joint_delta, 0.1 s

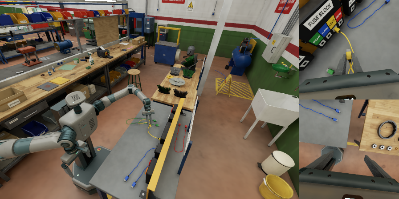R joints -11 134 35 99 -44 98 -149, 455 -381 364, 0 0 -100, 0 -100 0, 128. L joints 110 65 -103 103 105 -62 -11, 648 334 113, 34 -38 -86, -74 -67 0, 21. Torso joints 618. Base. Camera 978 -636 1210, -27 76 -59, 93 37 5

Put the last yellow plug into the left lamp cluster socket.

R500500500501499499500500 L515530481457468492553479 B500500500
